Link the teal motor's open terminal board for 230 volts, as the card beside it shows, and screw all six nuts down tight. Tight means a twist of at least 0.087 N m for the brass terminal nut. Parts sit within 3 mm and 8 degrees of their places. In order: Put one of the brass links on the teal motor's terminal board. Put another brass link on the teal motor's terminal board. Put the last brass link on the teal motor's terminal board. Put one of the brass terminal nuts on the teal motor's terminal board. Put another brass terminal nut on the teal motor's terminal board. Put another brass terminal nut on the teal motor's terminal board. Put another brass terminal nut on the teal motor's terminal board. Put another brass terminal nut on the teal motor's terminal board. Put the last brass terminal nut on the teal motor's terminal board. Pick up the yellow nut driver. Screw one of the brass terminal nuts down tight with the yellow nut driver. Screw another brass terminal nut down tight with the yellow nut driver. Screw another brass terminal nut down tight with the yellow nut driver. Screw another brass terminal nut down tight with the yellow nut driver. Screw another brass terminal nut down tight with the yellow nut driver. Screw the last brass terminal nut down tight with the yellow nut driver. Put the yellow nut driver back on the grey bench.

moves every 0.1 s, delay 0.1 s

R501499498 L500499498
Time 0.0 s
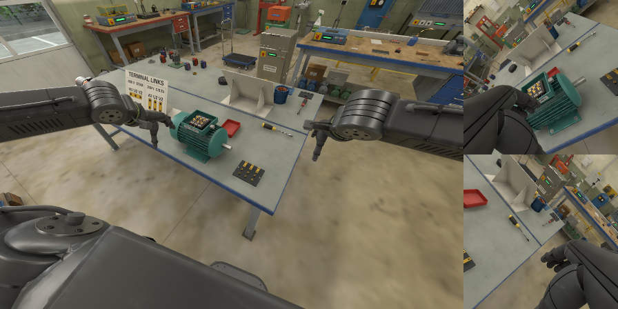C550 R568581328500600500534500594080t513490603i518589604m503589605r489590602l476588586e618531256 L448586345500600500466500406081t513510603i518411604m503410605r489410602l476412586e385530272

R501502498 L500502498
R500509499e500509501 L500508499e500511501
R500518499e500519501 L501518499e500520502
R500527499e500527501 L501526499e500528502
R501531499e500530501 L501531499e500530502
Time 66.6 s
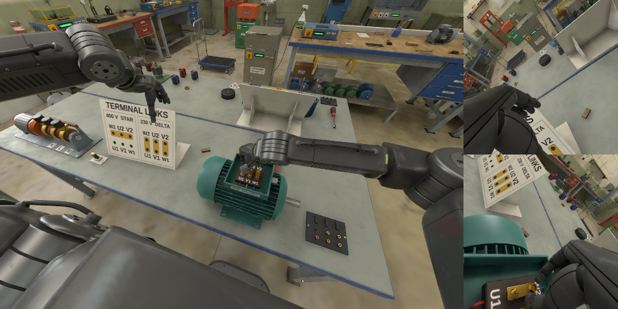C550 R517606328500600500457500590008t513524604i513554605m506536562r492534555l482533549e598554279 L450565351500600500487500401081t513510603i518411604m503410605r489410602l476412586e390522278

R512482493500501500500
R525484487500502500500e520488486
R540487479500503500500e533488475
R551490473500503500500
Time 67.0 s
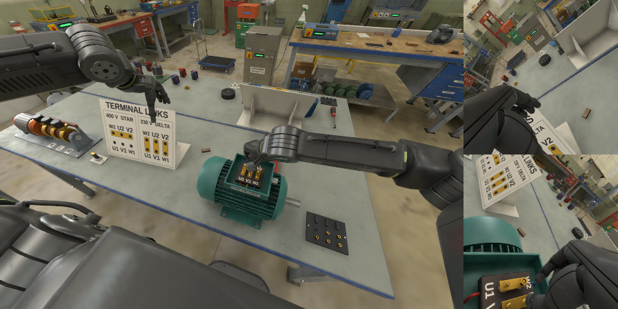C550 R522601326500600501458499591008t512524604i513554605m506536562r492534555l482533549e601550277 L450565351500600500487500401081t513510603i518411604m503410605r489410602l476412586e390522278

R557493470500503500500
R559498468499503500500
R560502468499504499500
R560507469499504499500e538500441
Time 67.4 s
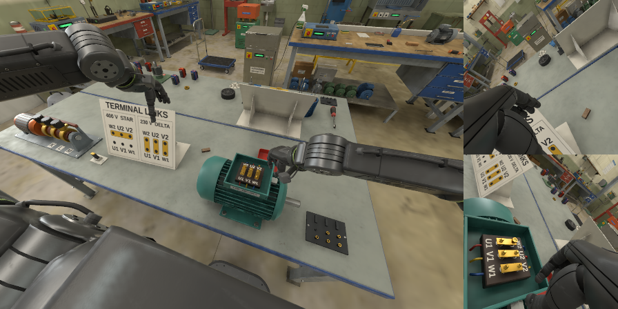C550 R538599318499600501461499592008t512524604i513554605m506536562r492534555l482533549e616548263 L450565351500600500487500401081t513510603i518411604m503410605r489410602l476412586e389522278

R559511469499504499500
R558514469499503500500
R557519469499503500500
R556522470500503500500
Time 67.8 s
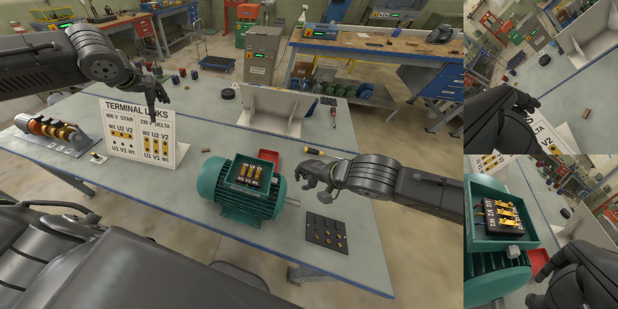C550 R558602308500600501465499594008t512524604i513554605m506536562r492534555l482533549e628549242 L450565351500600500487500401081t513510603i518411604m503410605r489410602l476412586e389522278

R555527472500504500500
R553531473500504500500
R550536474499504499500
R546540475499504499500
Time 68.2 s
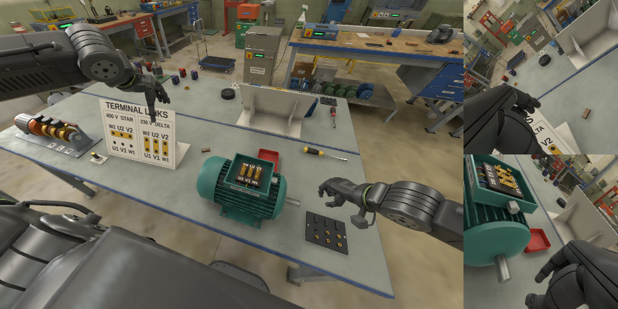C550 R579612297499600501470499595008t512524604i513554605m506536562r492534555l482533549e632552219 L450565352500600500487500401081t513510603i518411604m503410605r489410602l476412586e389522278

R542545477
R538550480500503500500
R532554483500504500500
R526557486500504499500
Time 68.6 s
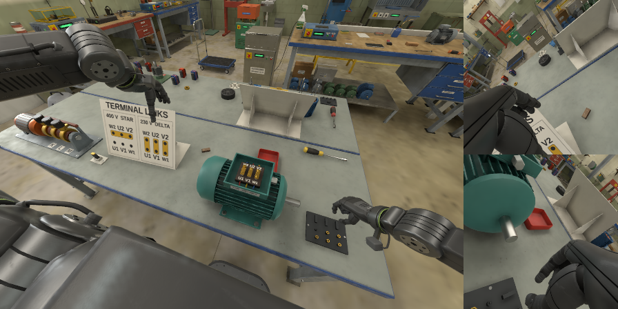C550 R593628290499600500473500596008t512524604i513554605m506536562r492534555l482533549e632554207 L450565352500600500487500401081t513510603i518411604m503410605r489410602l476412586e389522278

R519557489500504499500e500512511
R513553492500503499500
R507542494500504500500
R503532496
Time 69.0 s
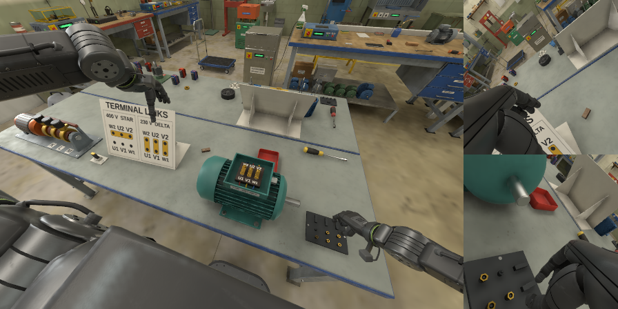C550 R600647287500600500478500597008t512524604i513554605m506536562r492534555l482533549e631558209 L450565352500600500487500401081t513510603i518411604m503410605r489410602l476412586e389522278

R501520498501503500500
R500513499501503499500
hold
hold
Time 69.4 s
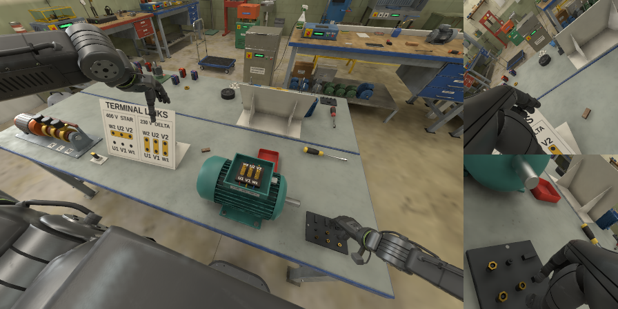C550 R600655286500600500481500598008t512524604i513554605m506536562r492534555l482533549e631563212 L450565352500600500487500401081t513510603i518411604m503410605r489410602l476412586e389522278

R500500499500500500500
hold
hold
hold
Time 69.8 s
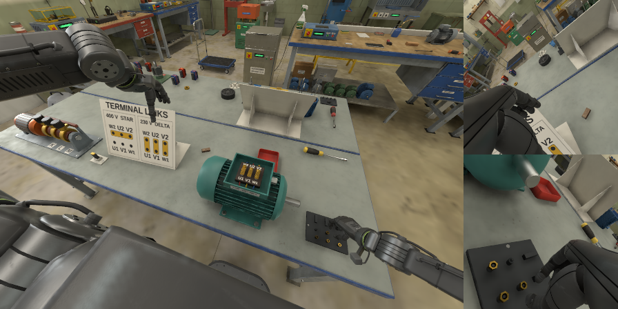C550 R600655286500600500482500598008t512524604i513554605m506536562r492534555l482533549e631563212 L450565352500600500487500401081t513510603i518411604m503410605r489410602l476412586e389522278

hold
hold
hold
R499500500
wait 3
R497502499
R494505499
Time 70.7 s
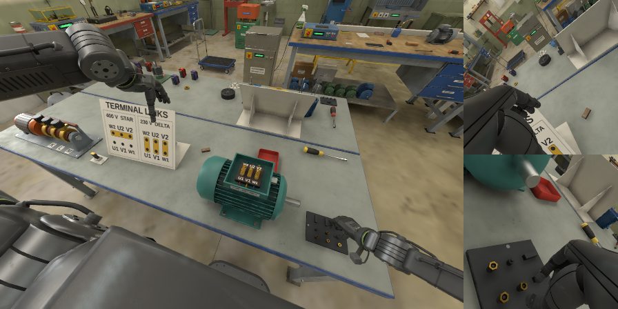C550 R600655286500600500482500598008t512524604i513554605m506536562r492534555l482533549e631563212 L450565352500600500487500401081t513510603i518411604m503410605r489410602l476412586e389522278

R493508499
R495510500
R497509499
R498507499
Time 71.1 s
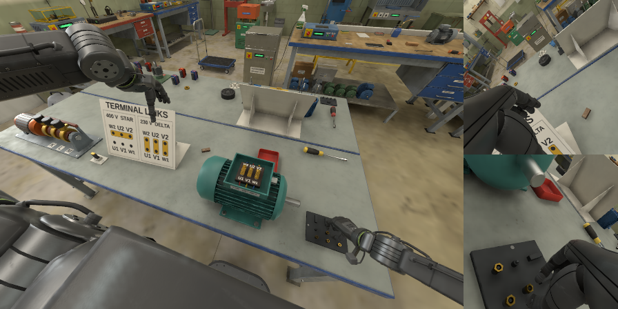C550 R599657286500600500482500598008t512524604i513554605m506536562r492534555l482533549e630565213 L450565352500600500487500401081t513510603i518411604m503410605r489410602l476412586e389522278

R499504499500501500500
hold
hold
hold
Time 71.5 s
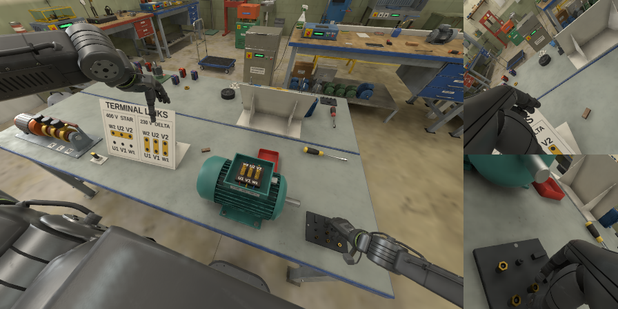C550 R598659286500600500482500598008t512524604i513554605m506536562r492534555l482533549e630567214 L450565352500600500487500401081t513510603i518411604m503410605r489410602l476412586e389522278

Rt500502500i500499500
Rt500504500i500496500
hold
Rt500504500i500496500
Rt500504500i500496500
Ri500496500
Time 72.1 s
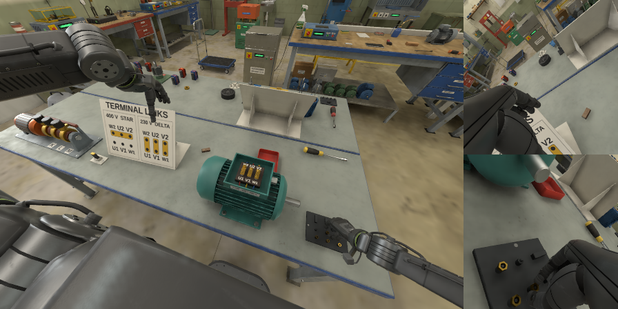C550 R598660286500600500482500598003t512528604i513551605m506536562r492534555l482533549e630567214 L450565352500600500487500401081t513510603i518411604m503410605r489410602l476412586e389522278

Rt500501500i500499500
Rt501505498i501495498m499500499r500500499l500500499
Rm500500497r500500497l500500498
Rt501507498i501493498
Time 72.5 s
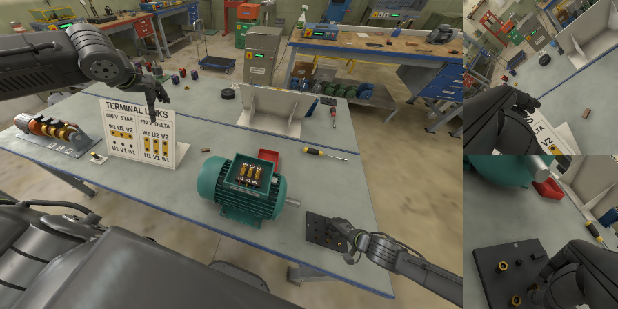C550 R598659286500600500482500598001t512529604i513549605m506536562r492534555l482533549e630567214 L450565352500600500487500401081t513510603i518411604m503410605r489410602l476412586e389522278

Rm500500497l500500498
Rm500500497r500500498l500500498
R500499499r500500498
R500497499
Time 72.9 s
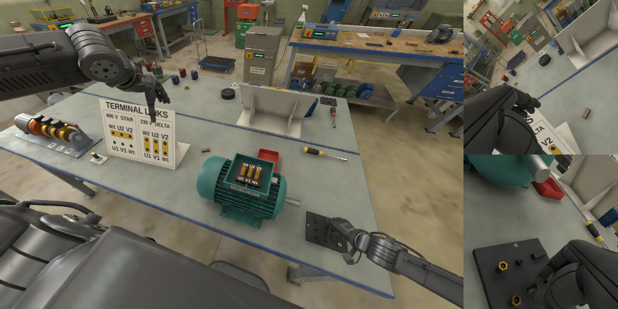C550 R598660286500600500482500598000t513530604i513548605m505536558r492534552l482533547e630567214 L450565352500600500487500401081t513510603i518411604m503410605r489410602l476412586e389522278

R500494499
R500487499m500501499r500501499l500501499
R499482499
R499485499
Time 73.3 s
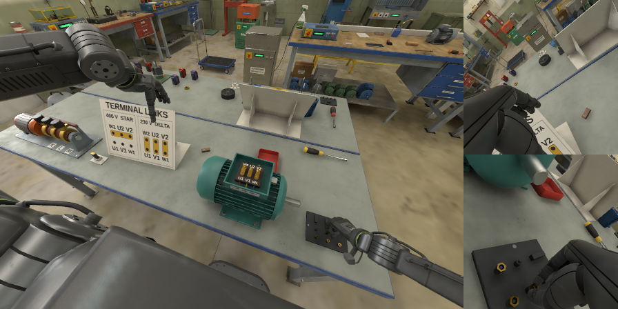C550 R598658286500600500482500598000t513530604i513548605m506537557r492534550l482533546e630566213 L450565352500600500487500401081t513510603i518411604m503410605r489410602l476412586e389522278

hold
hold
hold
R500492500500499500500
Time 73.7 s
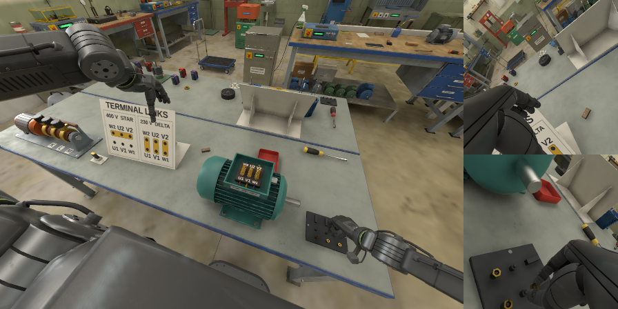C550 R598654286500600500482500598000t513530604i513548605m506537556r492535550l482534545e631564212 L450565352500600500487500401081t513510603i518411604m503410605r489410602l476412586e390522278

R500483500500498500500
R498469501500497500500
R494458502500497500500
R488447505500497500500
